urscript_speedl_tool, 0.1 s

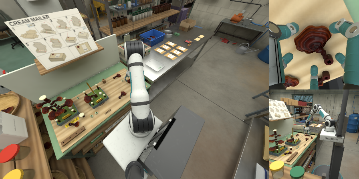R -42 797 721, -1 100 0, 63 1 -77, 98, tips 0 -57 147, 54 -18 147, 34 46 147, -33 46 146, -54 -18 147. Base. Camera 856, 0 81 58, 100 0 0

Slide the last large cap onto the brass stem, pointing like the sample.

speedl(in_tool([0.001, 0.002, 0.040, -0.07, 0.07, 0.00]), a=5)
rq_move(111)
set_thumb([0.000, 0.040, -0.010])
set_index([-0.050, 0.010, -0.010])
set_middle([-0.030, -0.050, -0.010])
set_ring([0.030, -0.050, -0.010])
set_little([0.065, 0.018, -0.010])
set_base([0.000, 0.000, 0.00])
